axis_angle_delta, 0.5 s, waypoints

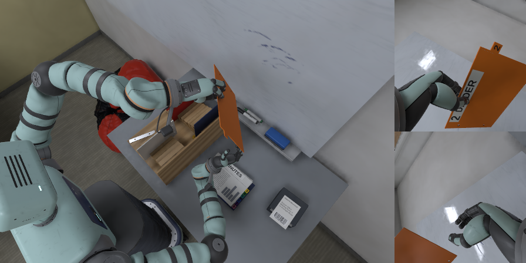R 566 -201 1111, 16 3 99, 86 -48 -13, 22, tips 13 22 104, 18 57 105, 4 56 105. L 565 -134 1371, 62 -10 -78, -65 48 -59, 0, tips 14 -33 104, 19 -42 105, 4 -43 105. Base. Camera 308 -381 1872, 26 37 -89, 73 -68 -8

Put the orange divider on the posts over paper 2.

right position: 4.0 0.8 11.4; rotation: -0.57 -0.78 -0.25 34.3; gripper: 2.2; thumb: 0.0 0.0 0.0; index: 0.0 0.0 0.0
left position: 0.0 0.0 0.0; thumb: 0.2 -1.8 -0.8; index: -0.2 1.2 -0.5; middle: 0.0 0.6 -0.3
base: 0.0 0.0 0.0
